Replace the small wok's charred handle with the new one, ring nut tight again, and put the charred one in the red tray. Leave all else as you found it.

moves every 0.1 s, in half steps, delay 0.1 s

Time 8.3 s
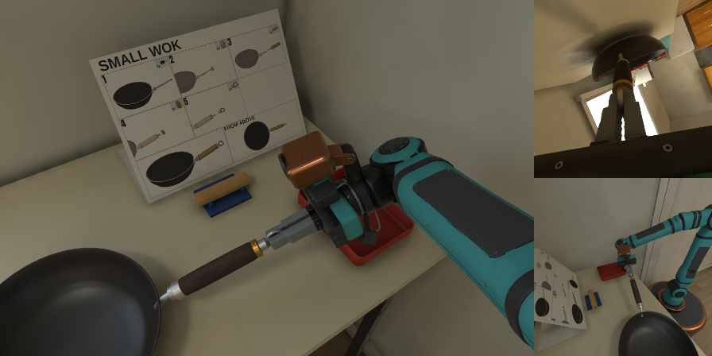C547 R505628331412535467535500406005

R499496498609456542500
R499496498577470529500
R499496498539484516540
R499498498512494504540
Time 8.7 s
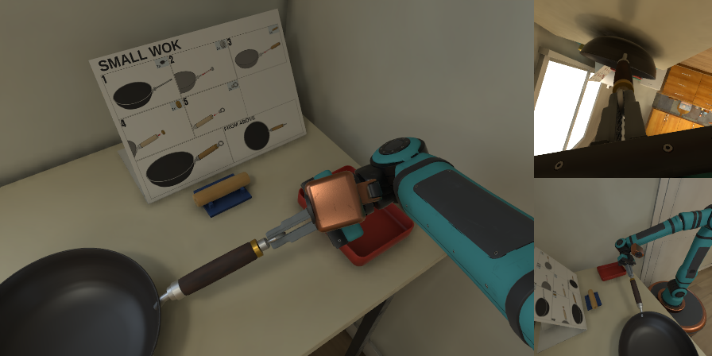C547 R505628331412534467547558434005

R499498498501498502533
hold
R501498497493504498500
R501498497461516485500
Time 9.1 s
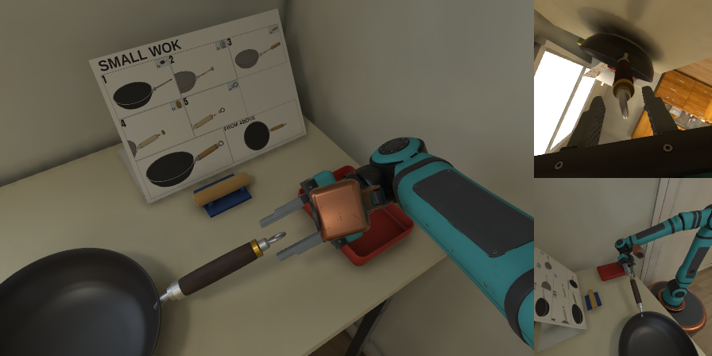C547 R505628331412534467547560436047

R501498497423530471500
R499498498394540461500
R499498498385544458500
R499498498384544456500
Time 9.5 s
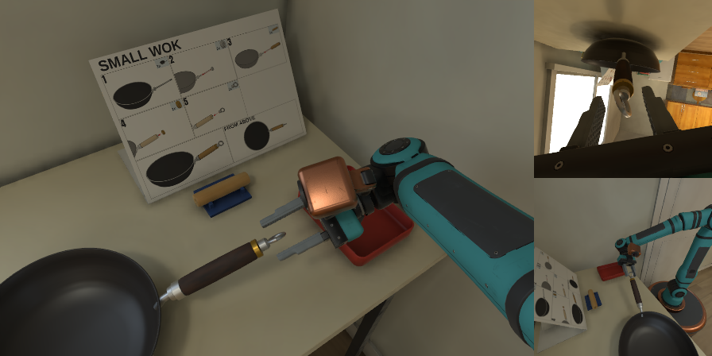C547 R505628332412534467540516410047

R499498498384544456500
R499498498384546456500
R501498497384546456500
R501498497384546456500
